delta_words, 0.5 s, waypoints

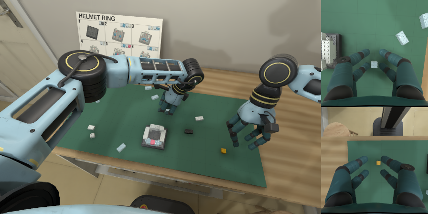R 252 424 186, -7 93 -36, -98 -1 19, 27, tips 19 -22 131, 19 21 131, -19 22 131, -19 -22 131. L 16 517 379, -37 93 5, 15 0 99, 19, tips 19 18 131, 19 -18 131, -19 -18 131, -19 19 131. Base. Head 10 53. Camera 1354, 0 80 59, 100 0 0

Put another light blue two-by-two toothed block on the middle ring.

R open 1t500500500i500500500m500501500r500500500 L down 6 tipaway 0 close 18t500490500i500509500m500506500r500496500 B500500500 E501500
